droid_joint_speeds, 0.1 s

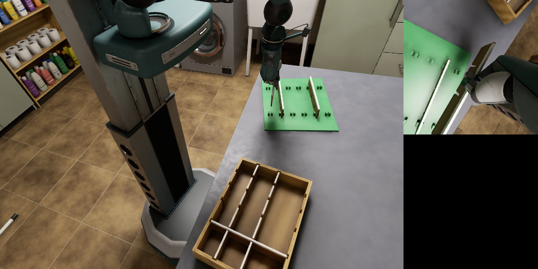R joints -47 45 127 13 128, 298 280 141, -14 55 -83, 9 -82 -56, 0, tips 37 72 101, 20 55 126, 5 40 64. Torso joints 876. Base. Camera 557 -426 671, -45 51 -73, 82 56 -11

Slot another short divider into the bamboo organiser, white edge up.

[0.71, -0.06, 0.33, -0.29, 0.41, 1.00, 0.000, 0.000, 0.000, 0.000, 0.000, 0.000, 0.000, 0.000, 0.000, 0.000, 0.000, 0.000, 0.00]
